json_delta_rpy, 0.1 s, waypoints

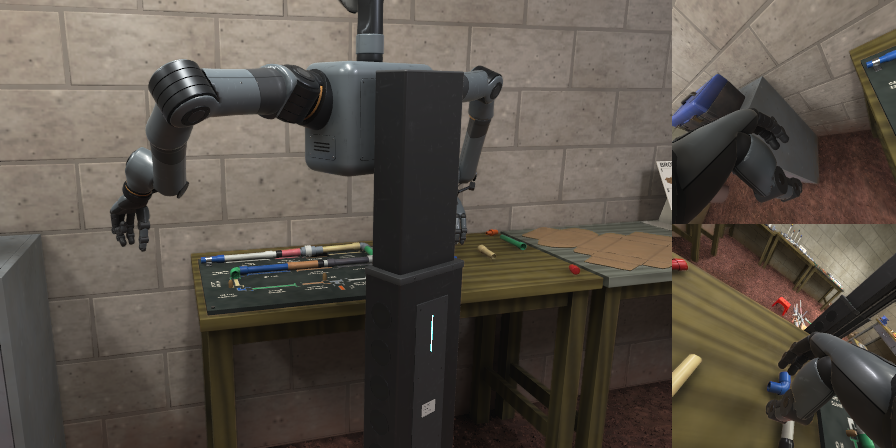R 183 -520 79, -2 0 -100, -79 62 1, 50, tips 17 13 123, 27 80 125, 6 80 125, -13 40 67. L 385 455 184, 0 1 -100, -99 -14 0, 56, tips 16 -11 123, 27 -83 124, 6 -83 124, -13 -40 67. Base. Camera -955 925 543, 75 -62 -23, -63 -77 0

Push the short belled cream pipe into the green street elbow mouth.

{"right": {"position": {"x": -9.3, "y": -20.7, "z": 0.0}, "rotation": {"roll": 0.0, "pitch": 0.1, "yaw": -15.7}, "grip": 0.53, "thumb": {"thumb_x": -0.1, "thumb_y": 0.2, "thumb_z": 0.0}, "index": {"index_x": -0.2, "index_y": 0.0, "index_z": 0.0}, "middle": {"middle_x": 0.0, "middle_y": -0.2, "middle_z": 0.0}, "ring": {"ring_x": -0.3, "ring_y": 0.6, "ring_z": -0.7}}, "left": {"position": {"x": 0.5, "y": 0.4, "z": 0.2}, "grip": 0.60, "thumb": {"thumb_x": 0.6, "thumb_y": 1.1, "thumb_z": 0.6}, "index": {"index_x": 0.4, "index_y": 0.1, "index_z": 0.0}, "middle": {"middle_x": 0.0, "middle_y": -0.3, "middle_z": 0.0}, "ring": {"ring_x": 0.0, "ring_y": 0.0, "ring_z": 0.1}}, "base": {"forward": -0.3, "left": 0.0, "turn_left": -0.1}}
